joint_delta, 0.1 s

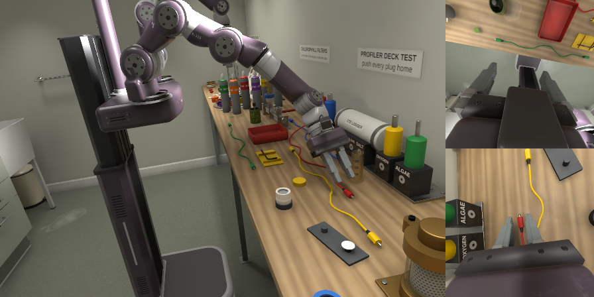R joints 18 48 62 27 119 -36 123, 540 -462 908, 16 -59 -79, -98 -4 -17, 26. L joints 2 2 11 119 0 48 -2, 362 200 1169, 0 0 -100, 0 -100 0, 94. Torso joints 821. Base. Camera 187 -1103 1293, 7 93 -36, 98 -13 -13

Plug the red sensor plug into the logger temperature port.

R499526487488499500502500 B500500500
